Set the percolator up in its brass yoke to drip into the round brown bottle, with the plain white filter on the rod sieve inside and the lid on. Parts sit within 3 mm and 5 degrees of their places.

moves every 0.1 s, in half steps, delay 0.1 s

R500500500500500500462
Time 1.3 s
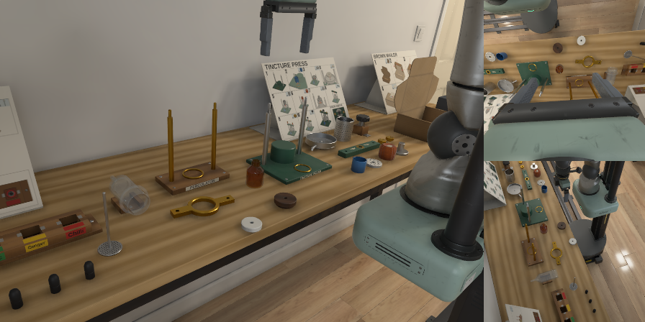C524 R525531458500600500423500437110e615472442

R497516505503502502500
R494540513507506504500
R494566522512508507500
R491586530517512510500
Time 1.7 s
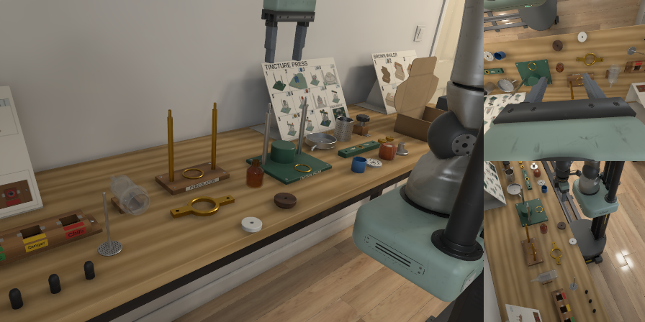C524 R525537460498600504421501439072e615472442

R489596533520514510500
R487600532520514510500
R487602532519514511500
R489600533521514512500
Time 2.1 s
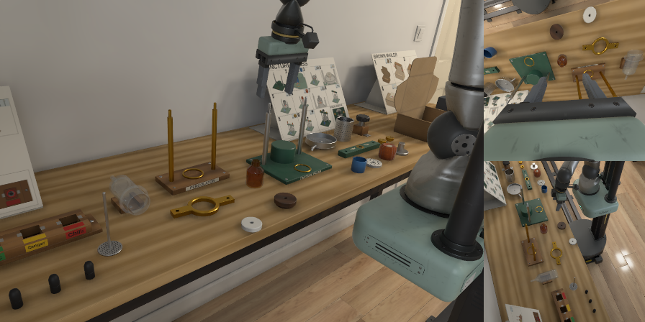C524 R523556466493598517416503447072e612472442

R490600536521514512500
R488600535521514512500
R489598533519514511500
R490598531519512511500
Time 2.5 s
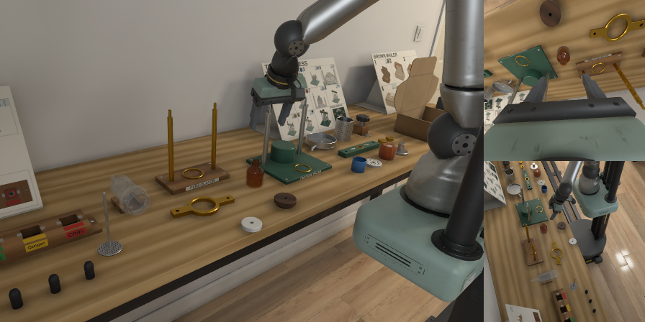C524 R520581475486593534409502458072e603474444

R491588530519512511500
R492576525516510508500
R493558519513508506500
R495540516509506505500
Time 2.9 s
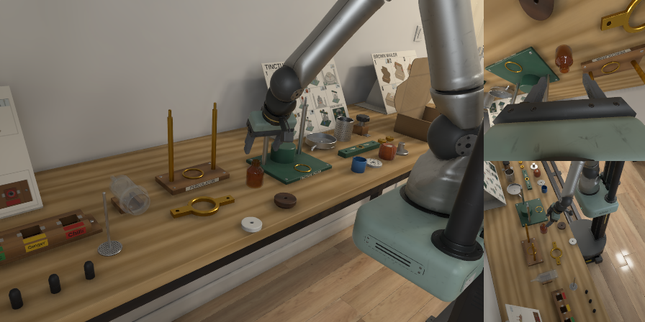C524 R518599480484587547406501465072e587478444

R497524510504504505500
R500512504503502502500
hold
hold
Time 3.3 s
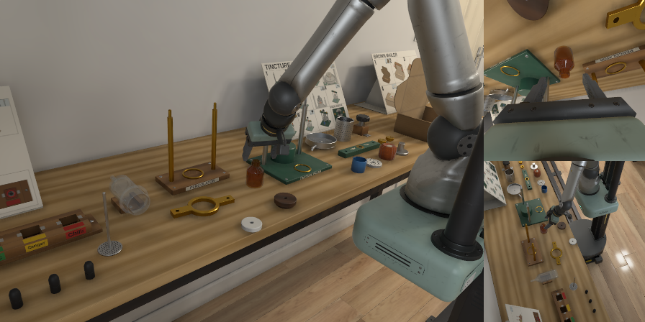C524 R518604482483585550405500468072e580481443

hold
R498524508
R494550513
R493564515
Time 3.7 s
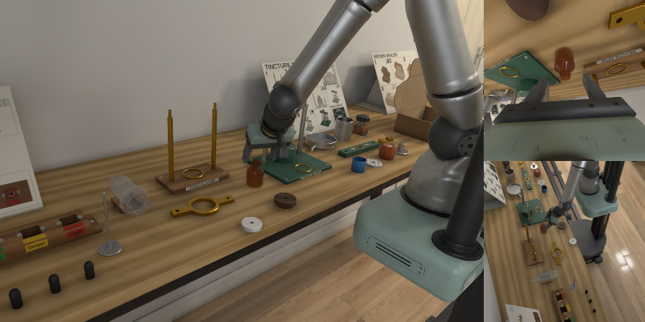C524 R518606483483585550405500468072e578482443

R493562515e441536485
R494554513
R495542511
R499522506
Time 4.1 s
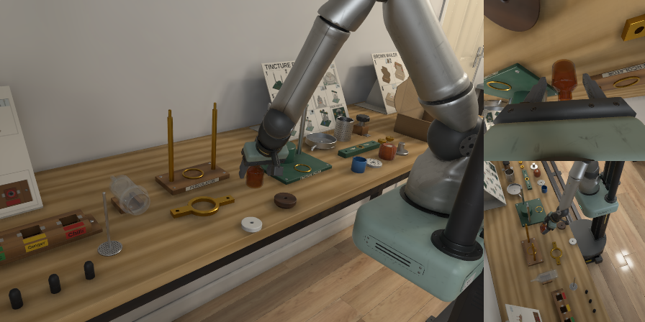C524 R516620486483585550405500468072e566490441

R499508502
hold
hold
R500500500500500500460
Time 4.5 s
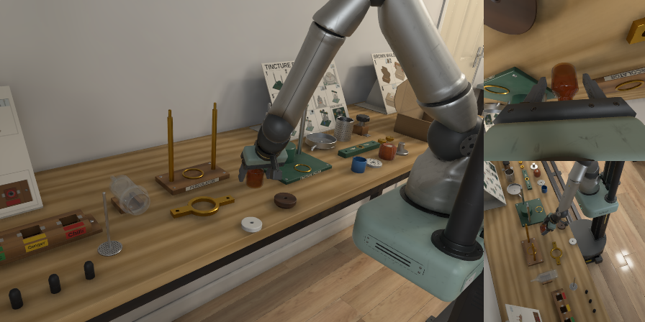C524 R516622487483585550405500468072e563492440

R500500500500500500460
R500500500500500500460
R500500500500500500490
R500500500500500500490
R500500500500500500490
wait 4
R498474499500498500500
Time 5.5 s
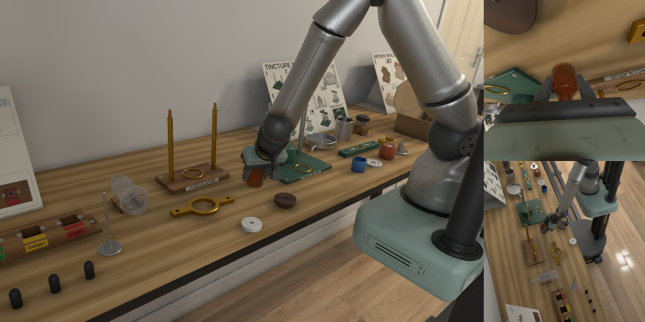C524 R516622487483585550405500468049e563492440

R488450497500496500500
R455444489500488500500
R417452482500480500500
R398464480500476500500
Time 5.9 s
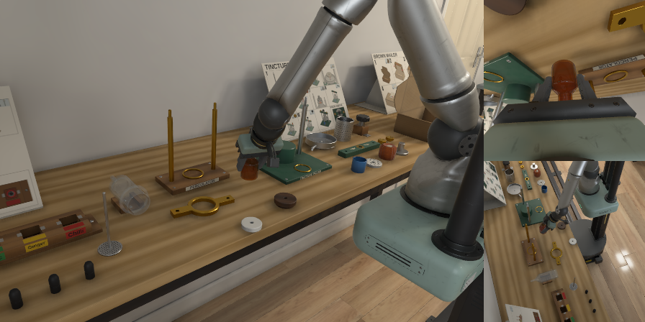C524 R511614486481585550407500463050e569488442

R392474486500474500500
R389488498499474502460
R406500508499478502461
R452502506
